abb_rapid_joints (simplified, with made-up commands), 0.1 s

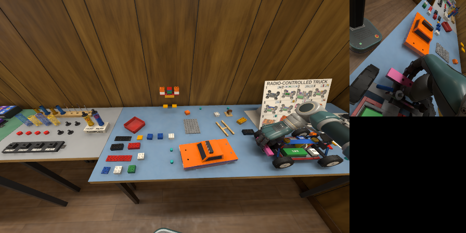R joints 79 54 -83 56 118 -92 -104, 557 -361 890, 2 -7 -100, -25 97 -7, 16, tips 15 30 124, 23 61 125, 6 61 125, -10 43 56, -22 42 51. Torso joints 667. Base. Camera 135 13 1395, 72 16 -67, 21 -98 0
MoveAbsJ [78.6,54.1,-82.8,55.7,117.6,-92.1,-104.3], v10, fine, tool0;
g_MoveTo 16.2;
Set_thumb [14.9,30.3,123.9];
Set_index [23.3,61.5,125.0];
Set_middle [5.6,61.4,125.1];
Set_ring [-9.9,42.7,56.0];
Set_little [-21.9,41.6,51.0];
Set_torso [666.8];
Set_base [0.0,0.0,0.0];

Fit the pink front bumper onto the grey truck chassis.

MoveAbsJ [77.5,53.7,-82.7,55.0,117.4,-91.4,-105.1], v50, fine, tool0;
g_MoveTo 1.3;
Set_thumb [18.0,59.6,112.1];
Set_index [21.2,46.6,119.2];
Set_middle [5.2,46.6,118.1];
Set_ring [-10.1,42.9,55.9];
Set_little [-21.4,41.2,51.3];
Set_base [0.0,0.1,0.0];
